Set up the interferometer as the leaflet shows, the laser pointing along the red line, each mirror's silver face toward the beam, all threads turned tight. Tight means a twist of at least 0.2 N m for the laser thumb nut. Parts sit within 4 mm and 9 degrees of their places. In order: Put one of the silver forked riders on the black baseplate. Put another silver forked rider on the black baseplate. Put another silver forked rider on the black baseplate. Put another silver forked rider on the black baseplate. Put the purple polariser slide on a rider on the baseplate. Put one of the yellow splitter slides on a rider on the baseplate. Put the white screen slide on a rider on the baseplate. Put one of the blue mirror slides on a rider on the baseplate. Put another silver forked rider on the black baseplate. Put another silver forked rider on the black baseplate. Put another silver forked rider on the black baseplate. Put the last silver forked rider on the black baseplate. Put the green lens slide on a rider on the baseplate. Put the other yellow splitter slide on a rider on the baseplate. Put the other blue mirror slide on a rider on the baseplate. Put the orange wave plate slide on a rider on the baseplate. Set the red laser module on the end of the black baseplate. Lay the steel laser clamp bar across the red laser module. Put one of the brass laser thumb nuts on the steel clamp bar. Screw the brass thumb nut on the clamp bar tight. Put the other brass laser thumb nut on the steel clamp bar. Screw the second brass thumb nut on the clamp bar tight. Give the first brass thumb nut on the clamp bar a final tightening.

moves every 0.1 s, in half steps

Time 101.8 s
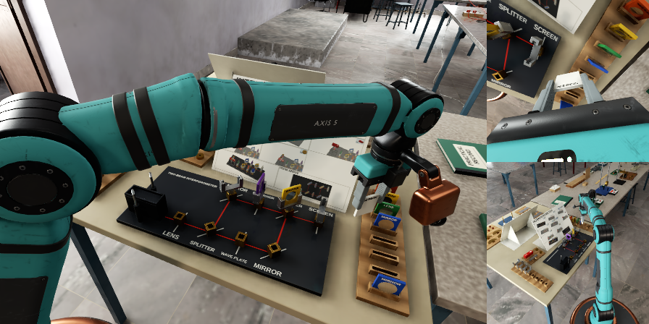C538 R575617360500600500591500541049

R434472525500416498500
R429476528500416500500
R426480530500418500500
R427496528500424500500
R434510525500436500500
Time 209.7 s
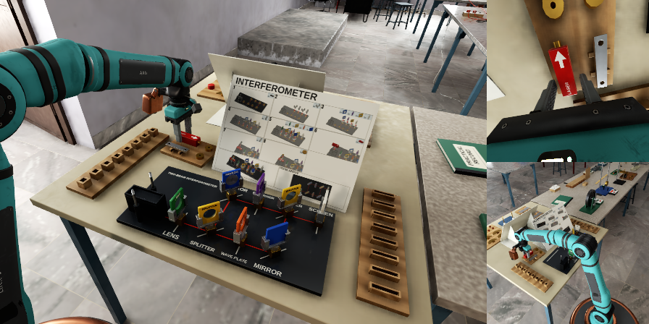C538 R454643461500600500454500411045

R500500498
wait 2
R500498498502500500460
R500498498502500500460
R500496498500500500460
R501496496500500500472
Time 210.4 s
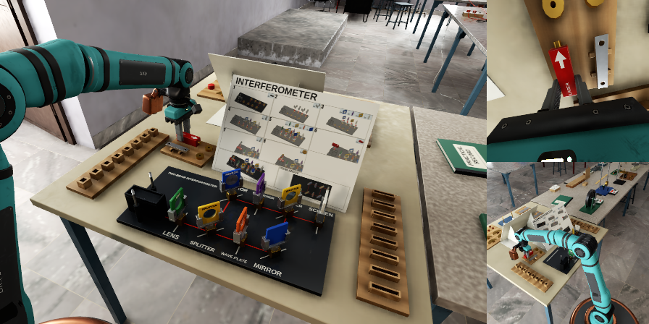C538 R454643461500600500454500411027

hold
hold
R498492498
R498486498
R498474498
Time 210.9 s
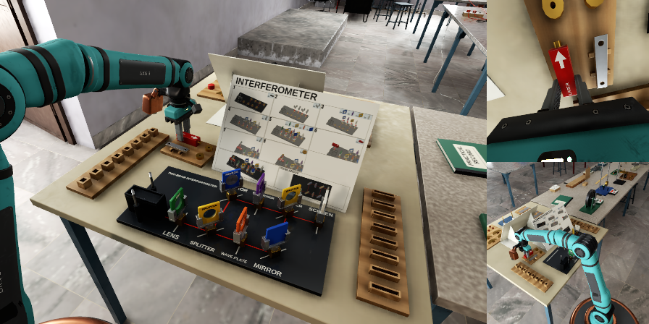C538 R454643461500600500454500411027

R500462498
R499446487
R497432467500498500500
R491428433500496500500
R486436401
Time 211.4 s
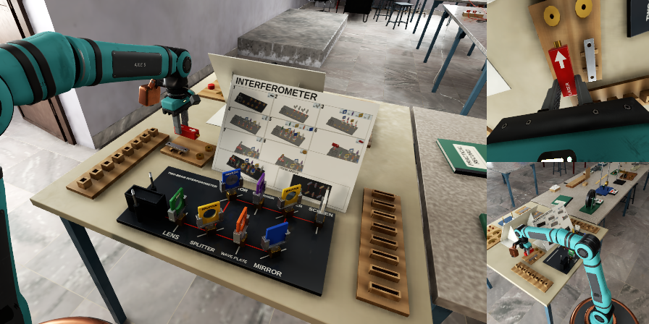C538 R454633457500600500454500411027

R481450376500494500500
R477456365
R477458363498494500500
R479456363498494500500
R479456363498494500500
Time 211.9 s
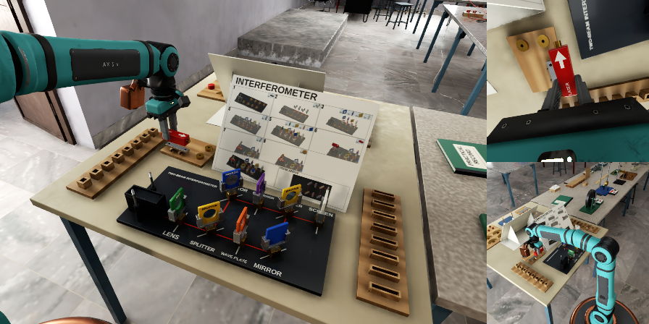C538 R450623431500600500458501409027

R477454363500494500500
R477454363500494500500
R477456363500494500500
R477462363498494500500
R474468360
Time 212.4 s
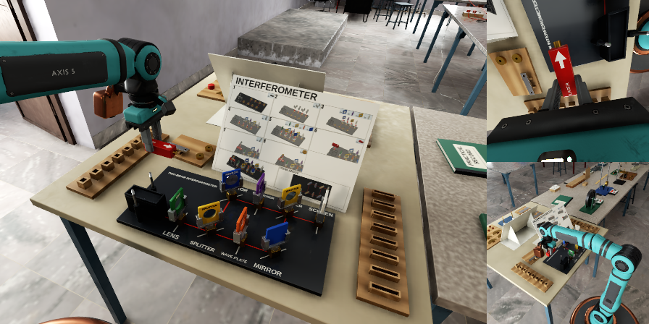C538 R445615403500600501462501407027

R473482362498496500500
R473500364
R476526387
R483552425498498500500
R491562463
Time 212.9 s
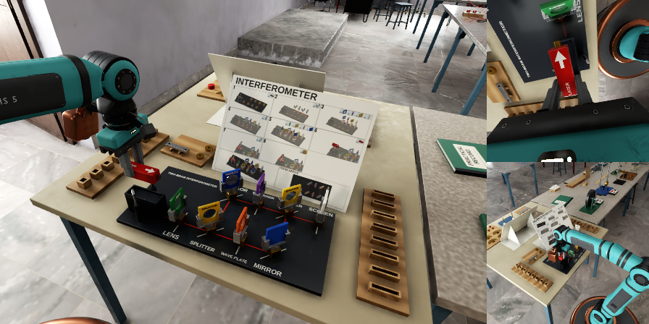C538 R441617378500600501464501407027

R497554487
R499534496
hold
R498504498
hold
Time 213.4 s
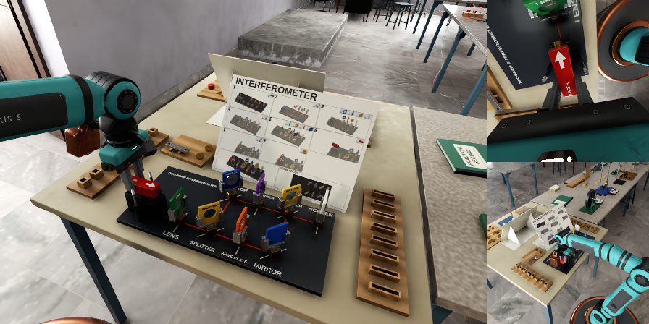C538 R441624377500600500464500407027

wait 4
R498498500
hold
hold
R500504498
R500508498502500500500
R500514498
R500514498
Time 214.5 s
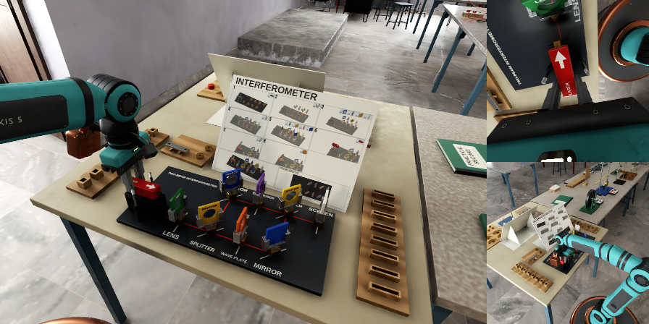C538 R441626377500600500464500407027

R498516498
R498514498
R498510498
hold
hold
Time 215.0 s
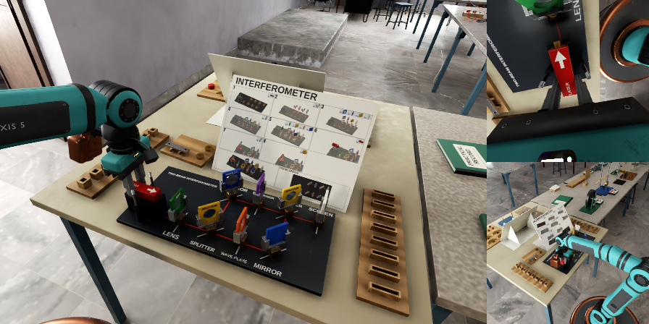C538 R441629377500600501464501407027

R498500500500500502511
hold
hold
hold
hold
R500490498
